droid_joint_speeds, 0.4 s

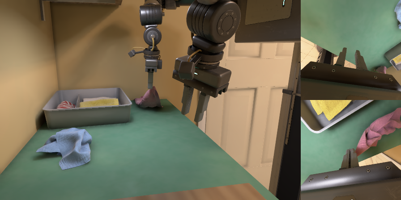R joints 96 29 -118 113 -72 -6 2, 465 -248 138, 2 -13 -99, -16 -98 12, 2. L joints 80 46 -93 120 -67 -7 16, 442 210 152, 3 -30 -95, 57 -78 26, 27. Torso joints 785. Base. Camera 617 674 301, -16 -96 -24, -99 16 0

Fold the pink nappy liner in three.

[0.30, -0.14, 0.03, 0.21, 0.04, 0.21, 0.73, 0.95, -0.09, 0.03, 0.06, 0.14, 0.12, -0.10, 0.59, 0.75, 0.000, 0.000, 0.000, 0.000]
